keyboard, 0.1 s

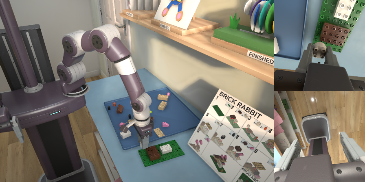R -463 482 486, 0 100 0, -90 0 -43, 94. L -4 677 656, 0 100 1, 39 1 -92, 30. Base. Camera 742, -2 52 85, 100 5 0

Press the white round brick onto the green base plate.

L> f3 s7 e1 x30
